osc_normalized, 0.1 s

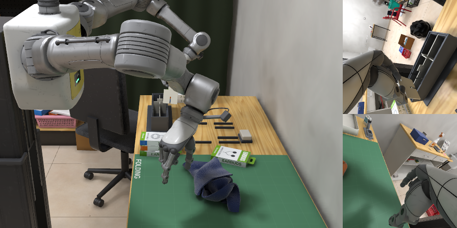R 445 -337 1014, -1 0 -100, -72 -70 1, 53, tips 11 4 134, 16 99 135, 7 47 80, -11 44 71. L 451 367 985, -10 -52 -85, 98 -20 1, 7, tips 17 -35 123, 18 -68 124, 7 -48 70, -11 -46 62. Base. Camera 387 -1277 1636, 4 90 -43, 100 -3 2

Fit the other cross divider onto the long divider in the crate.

[0.000, 0.000, 0.000, 0.000, 0.000, 0.000, -0.02, 0.000, 0.000, 0.000, 0.000, 0.000, 0.000, 0.000, 0.000, 0.000, 0.000, 0.000, 0.000, -0.080, -0.033, -0.023, -0.039, 0.006, 0.087, 1.00, 0.000, 0.000, 0.000, 0.000, 0.000, 0.000, 0.000, 0.000, 0.000, 0.000, 0.000, 0.000, 0.000, 0.000, 0.000]
